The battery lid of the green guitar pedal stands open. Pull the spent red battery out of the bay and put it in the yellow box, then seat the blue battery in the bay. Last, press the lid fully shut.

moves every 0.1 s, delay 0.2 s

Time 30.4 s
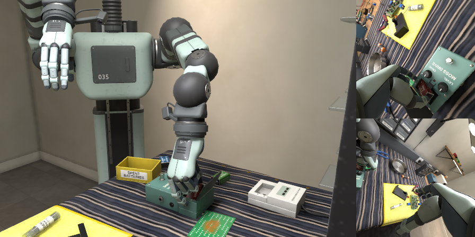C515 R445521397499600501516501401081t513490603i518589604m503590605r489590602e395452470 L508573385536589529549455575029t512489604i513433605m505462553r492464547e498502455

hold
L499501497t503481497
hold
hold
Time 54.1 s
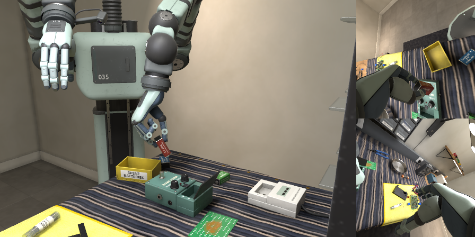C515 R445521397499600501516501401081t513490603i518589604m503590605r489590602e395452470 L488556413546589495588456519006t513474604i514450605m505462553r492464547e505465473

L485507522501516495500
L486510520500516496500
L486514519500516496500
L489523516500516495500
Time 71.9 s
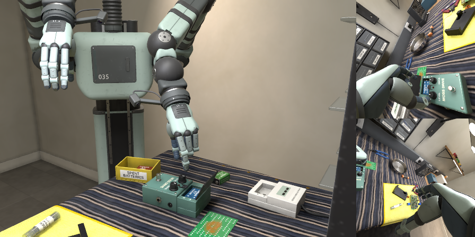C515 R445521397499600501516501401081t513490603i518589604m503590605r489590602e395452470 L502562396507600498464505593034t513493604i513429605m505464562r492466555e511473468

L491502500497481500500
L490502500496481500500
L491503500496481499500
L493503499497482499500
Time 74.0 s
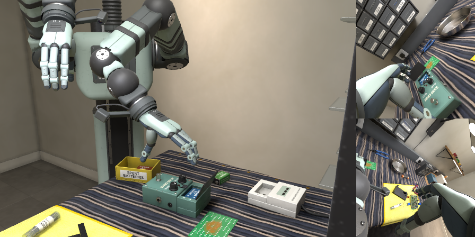C515 R445521397499600501516501401081t513490603i518589604m503590605r489590602e395452470 L496564397513599492414515548081t511529592i517392591m503393593r488398594e485484460

L499503498t501498501i500502502m500502502r501503502
L499509498500499499500t500494505i500506505m500506505r500508506
L499515498500498499500t500491507i500509507m500510507r500511508
L499518497t500489508i500506505m500506505r500505504
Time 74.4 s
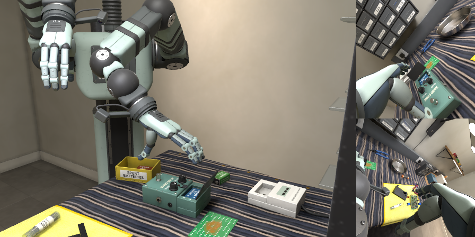C515 R445521397499600501516501401081t513490603i518589604m503590605r489590602e395452470 L496565398514599492413516547081t513529591i517393592m504392594r490394592e485486460

L499519497i500506504m500505504r500504503
L499517498t500497503i500501501m500501500
L499514499t500499500i500507503m500504501
L499512499t500506496i500502501m500502501
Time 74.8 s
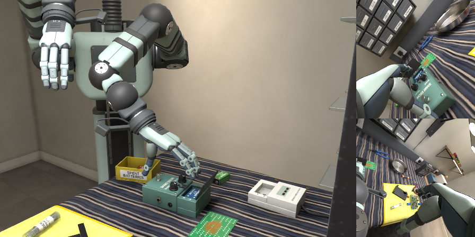C515 R445521397499600501516501401081t513490603i518589604m503590605r489590602e395452470 L495573397514599492413516546081t513519599i517400598m504399599r490401597e484491458

L499510498t500502498i500502501m500502502
L499506498t500497502i500499500m500499500
Lt500485506i500507502m500503500
Lt500500501i501500500m500501500
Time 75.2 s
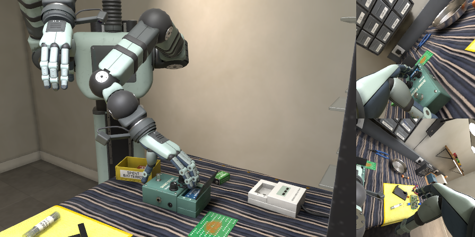C515 R445521397499600501516501401081t513490603i518589604m503590605r489590602e395452470 L495576397514599492413516546081t513521598i517403599m504401600r490402597e483493457

Lt500499500i501500500
Lt500492502i500504502m500503501r500505503
Lt500500499i500500501m500501502r500503502
Lt500499501i500502502m500504503r500506503
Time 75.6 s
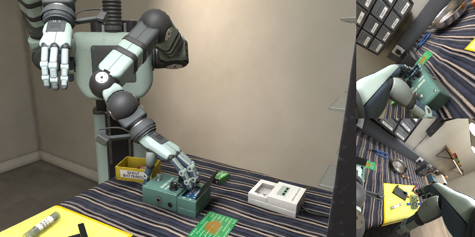C515 R445521397499600501516501401081t513490603i518589604m503590605r489590602e395452470 L495576397514599492413516546081t513514601i518405600m504403600r490402598e483493457

Lt500499502i500504503m500506504r500505503
L499502498t500493504i500505503m500510504r500505502
Lt500496502i500506503m500504502r500505501
Lt500499501i500502501m500499500r500506500
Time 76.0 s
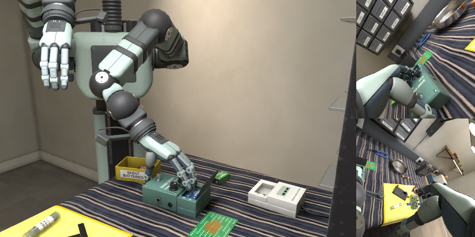C515 R445521397499600501516501401081t513490603i518589604m503590605r489590602e395452470 L495576397514599492413516546081t512512603i518409603m504410604r490409602e483493457

Lt501484504i499509503m500503500
Lt501468504i499517504m500509501
Lt502458501i499523504m500513501
Lt501462501i498519503m501515501r500504501
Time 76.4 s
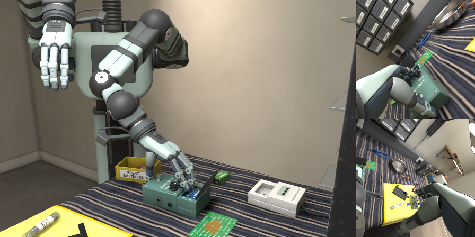C515 R445521397499600501516501401081t513490603i518589604m503590605r489590602e395452470 L495576397514599492413516547081t513508604i518413605m503409604r490414602e483493457

Li498523503m502517501r500510502
Lt500473501i498520503m502512501r500509502
L500503498501500501500t500476502i498518503m502511501r500507501
Lt499480502i497515503m503509501r500504501
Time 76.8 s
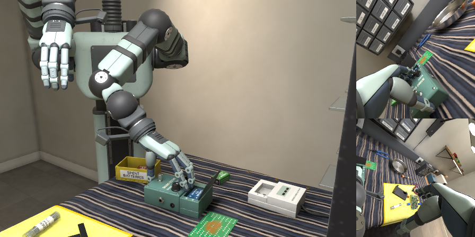C515 R445521397499600501516501401081t513490603i518589604m503590605r489590602e395452470 L495576397515599491413517546080t513505605i519413605m502411605r490416602e483493457

Lt499483502i497512503m503508501
Lt499485502i497511502
Lt499490502i498508502m502506501r500502500
L499502499t500497501i499503501m500502500r500501500
L499501499t500499500i500499500m499500500r500499500
L499497498t500499500m499499500
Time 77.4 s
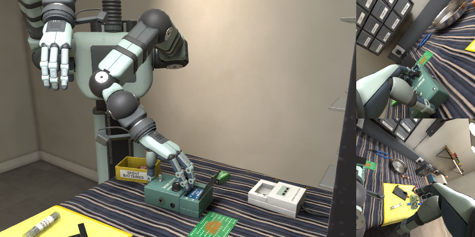C515 R445521397499600501516501401081t513490603i518589604m503590605r489590602e395452470 L496576397515599492413517546081t513507604i519413605m503411605r490417602e483493458

L500491498t500499500i500499500r500499500
L504485494502499504500t500501500m500499500r500498500
L508483491504498508500t500503500i500497499m500497499r500496500
L507489493503499506500t500507497i500494497m501494497r500491498
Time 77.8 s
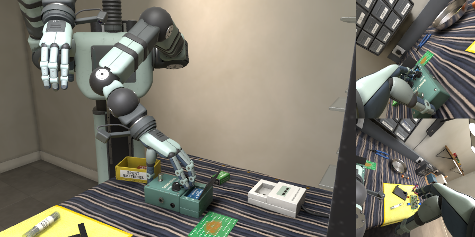C515 R445521397499600501516501401081t513490603i518589604m503590605r489590602e395452470 L496573397513599493413515546081t513507604i519412605m502410605r490415602e485490458

Lt500510495i499491495m501491494r500489496
Li499492496m501494496r500491496
Li499494496m501498498
Li500496497m501501501
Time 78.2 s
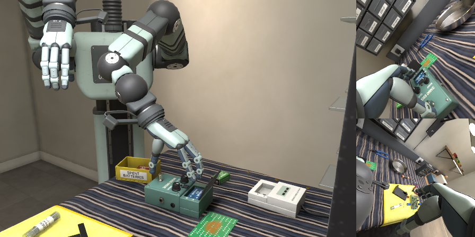C515 R445521397499600501516501401081t513490603i518589604m503590605r489590602e395452470 L498569396506600496411507546081t513515601i518407603m503403601r490405600e488488459

Li500497498m500501501
L505494494502500502500t500496502i500508503m500503502r500505503
L514481486504500506500t500492504i500512503m500506503r500508504
L521478480505500510500t500490505i500513502m500509504r500511504
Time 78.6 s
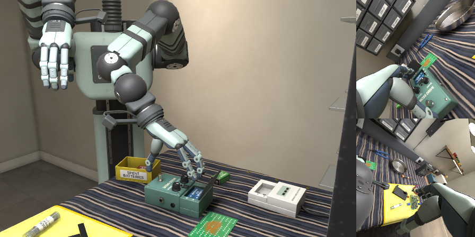C515 R445521397499600501516501401081t513490603i518589604m503590605r489590602e395452470 L498568395506600496411507546081t513518599i518406602m503402601r490402598e489487459

L525488478507500513500t500491504i500510500m500510503r500511502
L522501481508500514500t500491502m500511502r500511501
L514511487507500514500t500490501i500500499m500510501r500511500
L502510495506500511500t500491500i500501500m500510500r500504500
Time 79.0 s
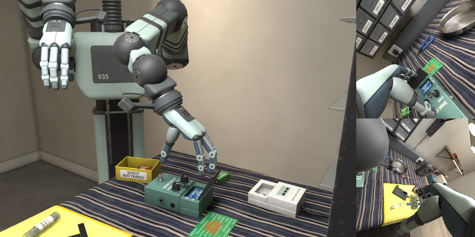C515 R445521397499600500516501401081t513490603i518589604m503590605r489590602e395452470 L507561388489599505412488546078t512508604i517423606m503413605r490415602e495489458

L490505503505500507500t500497500m500501500r500504500
L483506507503500504500t500497500r500503500
L480509508502500503500t500496501i500502500m500503501r500507500
L482513507t500493501i500503500m500505501r500502501
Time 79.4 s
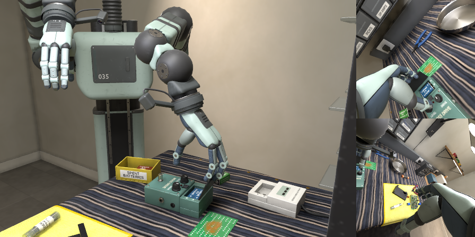C515 R445521397499600500516501401081t513490603i518589604m503590605r489590602e395452470 L507561388476596511415473544064t513499605i517429606m503416605r490421602e497491457

L486516504t500494500i500498500m500504500r500502501
L490515502t500495500i500497500m500503500
L492515502t500496499m500503500
L495514501t500504499i501492500m500504500r500500499
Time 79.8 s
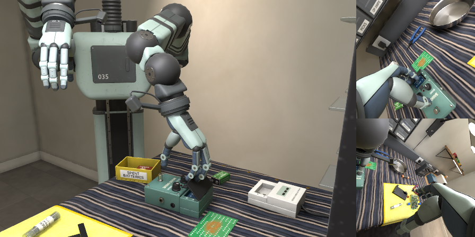C515 R445521397499600501516501401081t513490603i518589604m503590605r489590602e395452470 L500566391474596513415471544052t513492605i517434606m503421605r490425602e497490458

L499512498i501494500r500499500
L500508497i500496500
L500506498
hold
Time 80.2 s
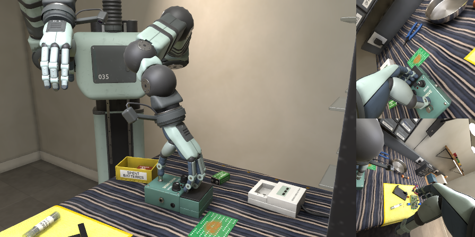C515 R445521397499600501516501401081t513490603i518589604m503590605r489590602e395452470 L499570392474596512415471544055t513494604i518427606m503425605r490425602e497492457

L499505498i500497499
hold
L500500498i500496499
L502490498i500496500
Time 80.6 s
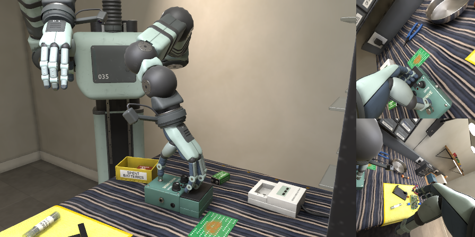C515 R445521397499600501516501401081t513490603i518589604m503590605r489590602e395452470 L500570392474596512415471544056t513495604i518427605m503426605r490424602e497492457

L508486496501500501500i500499500
L517491495502500503500
L522501495502500504500i500502500
L523510494502500503500
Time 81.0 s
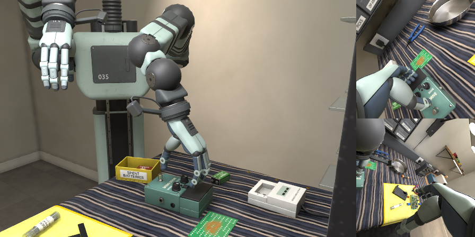C515 R445521397499600501516501401081t513490603i518589604m503590605r489590602e395452470 L503566391472595514416469544058t513496604i518424605m503425605r490424602e499490458

L518516495502500502500
L509522496
L503521497
L499516498500500500500
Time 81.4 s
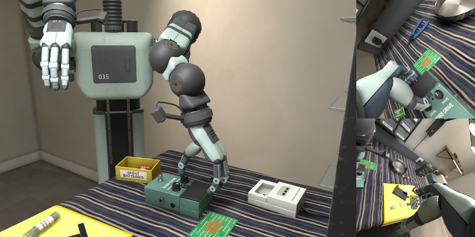C515 R445521397499600501516501401081t513490603i518589604m503590605r489590602e395452470 L511572390468593516417464543058t513496604i518426605m503425605r490424602e503496456

L499511498
L499508498
L500507498
hold
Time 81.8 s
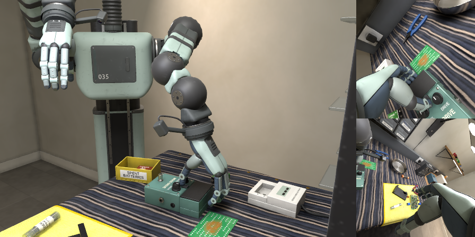C515 R445521397499600500516501401081t513490603i518589604m503590605r489590602e394452470 L511576390468593516417464543061t512498604i518426605m503425605r490424602e503498456

Lt500496501
Lt500495501
Lt500494501
Lt500498500i500505500m500504500r500503500
Li500507500m500507500r500506500
Lt500499500i500507500m500510500r500509500
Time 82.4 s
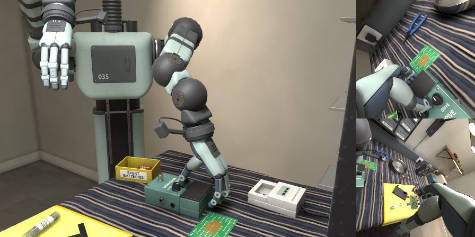C515 R445521397499600501516501401081t513490603i518589604m503590605r489590602e395452470 L511577390468593516417464543062t512500604i518426605m503425605r490424602e503499456

Li500506501m500505500r500506500
Li500505501m500505500r500505500
Lt500487501i500505500m500502500r500505500
Lt501475499i500510498m500505499
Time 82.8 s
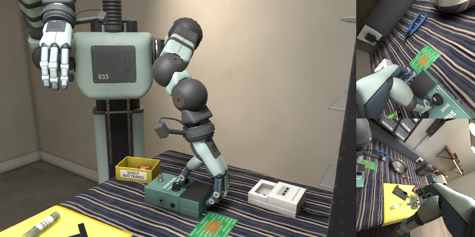C515 R445521397499600501516501401081t513490603i518589604m503590605r489590602e395452470 L511577390468593516417464543055t512501604i518434605m503433605r490433603e503499456

Lt502465496i500514497m500507498
Lr500505499
Lt502467495i499516496m500509497r500506499
Li499517496m500510498
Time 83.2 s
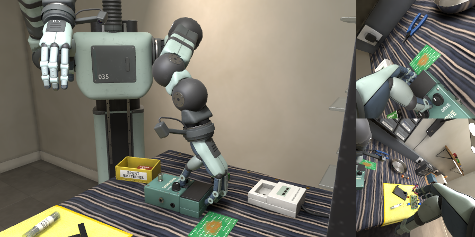C515 R445521397499600501516501401081t513490603i518589604m503590605r489590602e395452470 L511576390468593516417464543048t512496604i518436605m503435605r490435603e503499456

Lt502469495r500506499
hold
L498504498t501483499i500508499m500504499r500502499
L499502498t500499500i500499500m500499500r500499500
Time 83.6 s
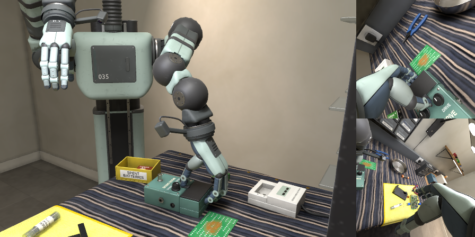C515 R445521397499600501516501401081t513490603i518589604m503590605r489590602e395452470 L511576390467593516417464543047t513496605i517437605m503436605r489437602e503499456

L499501498t499500500
L499500498t499500500i500499500m500499500r500498500
L499495498t499500500i500499500m500499500r500498500
L499490498i500498500m500498500r500498500
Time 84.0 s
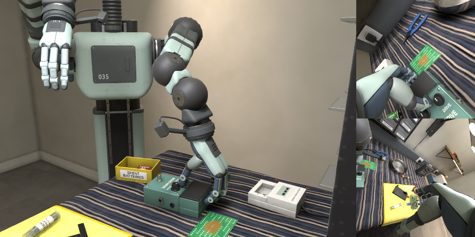C515 R445521397499600501516501401081t513490603i518589604m503590605r489590602e395452470 L511576390468593516417464543050t513498604i517435605m503435605r489436602e503498456

L499479498t500504500i500495500m500495500r500495500
L499467498t500505500i500489500m500489500r500490500
L500457498t501503500r500489500
L500453498t500499500m501494500
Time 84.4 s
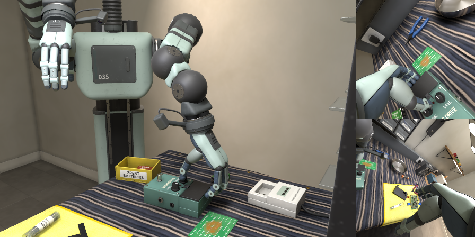C515 R445521397499600501516501401081t513490603i518589604m503590605r489590602e395452470 L511569390468593516417464543056t512500604i518432605m503432605r489432602e502493457

L500455498t500497500
L500461497t500497500
L499474497
L499489497
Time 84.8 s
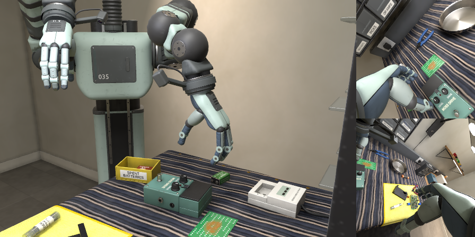C515 R445521397499600501516501401081t513490603i518589604m503590605r489590602e395452470 L511549390468593516417464543064t512500604i518424605m503424605r489423602e498485460

Lt500499500
hold
hold
hold
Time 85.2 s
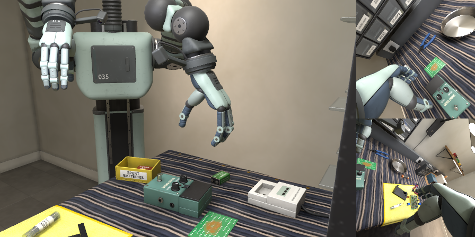C515 R445521397499600501516501401081t513490603i518589604m503590605r489590602e395452470 L511544390468593516417464543062t513499604i518424605m504424605r489423602e497484460

hold
hold
hold
hold
